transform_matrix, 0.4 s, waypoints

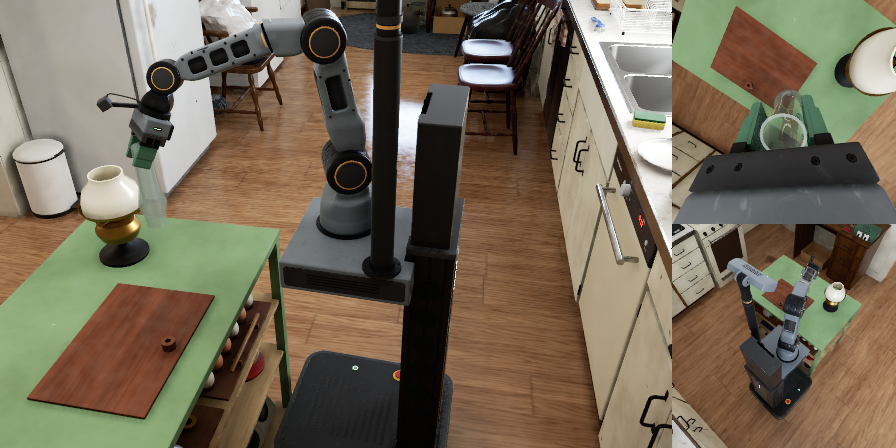R 475 214 397, 33 34 -88, 71 -71 0, 42. Base. Camera -249 1284 1017, 21 -81 -55, -97 -24 -2
matrix: 0.626 0.705 0.333 0.475 0.620 -0.709 0.336 0.214 0.473 -0.004 -0.881 0.397; gripper: 0.042
base: 0.000 0.000 0.000

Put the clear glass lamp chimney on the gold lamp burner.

matrix: 0.692 0.616 0.375 0.544 0.541 -0.788 0.295 0.169 0.477 -0.001 -0.879 0.455; gripper: 0.033
